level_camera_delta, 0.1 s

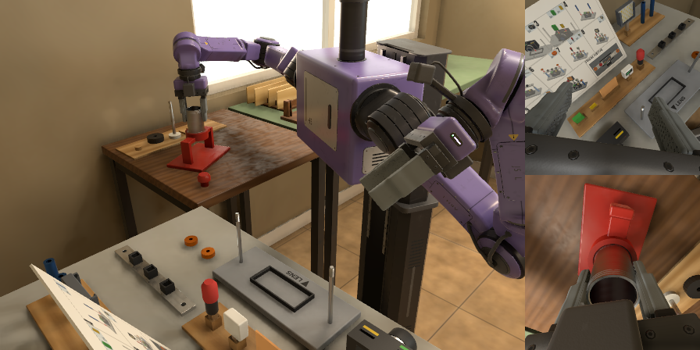R -230 435 1301, 0 100 0, -100 0 4, 51. L 140 283 514, -79 60 -12, 10 32 94, 94. Base. Camera 577, -2 44 90, 100 4 0

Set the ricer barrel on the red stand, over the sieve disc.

R500503500500567500496 L499500500 B500500500
